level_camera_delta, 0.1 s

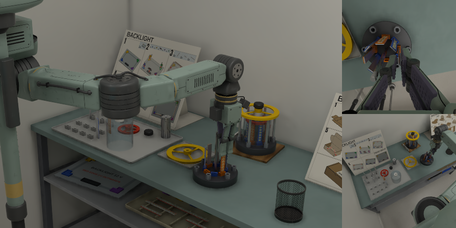R 168 714 1517, 1 100 -1, 57 -1 -82, 8. Camera 827, 1 37 93, 100 -2 0

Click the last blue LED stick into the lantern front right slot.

R500470500500500500510
